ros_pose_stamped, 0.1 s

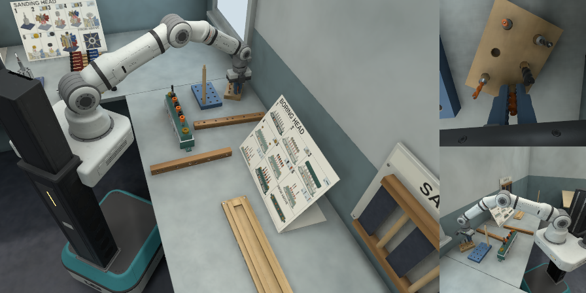R 662 -372 43, 0 0 -100, 67 -74 0, 9. Base. Camera -568 -759 1019, 64 24 -73, 39 -92 4
pose: {position: {x: 0.6621, y: -0.3717, z: 0.0427}, orientation: {x: -0.933, y: -0.359, z: 0.002, w: 0.001}}
gripper: {position: 0.0090}
base: {forward: 0.0000, left: 0.0000, turn_left: 0.000}

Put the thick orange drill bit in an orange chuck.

pose: {position: {x: 0.6623, y: -0.3718, z: 0.0534}, orientation: {x: -0.933, y: -0.359, z: 0.002, w: 0.001}}
gripper: {position: 0.0000}
